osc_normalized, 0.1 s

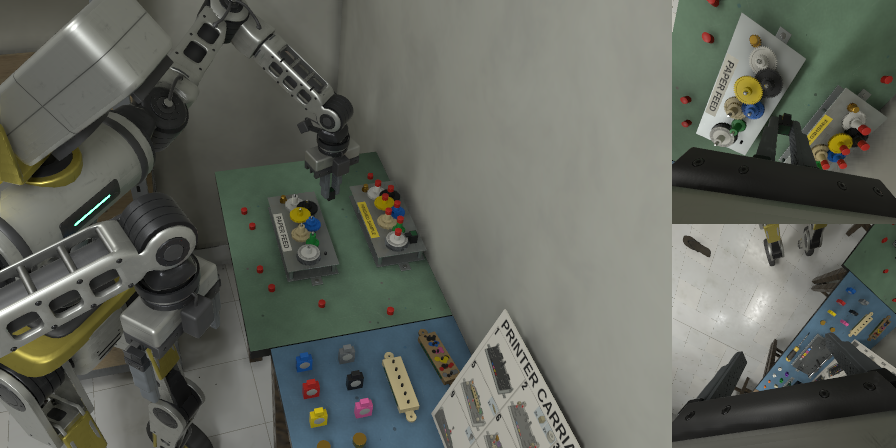R 379 -139 436, 0 0 -100, 0 100 0, 110. L 237 534 115, 0 0 -100, 48 87 0, 17. Base. Camera 733 -484 1129, -30 64 -70, 88 47 5

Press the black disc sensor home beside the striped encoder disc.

[0.000, 0.000, 0.000, 0.000, 0.000, 0.000, -1.00, 0.018, -0.040, 0.002, -0.003, 0.002, 0.115, 1.00, 0.000, 0.000, 0.000]
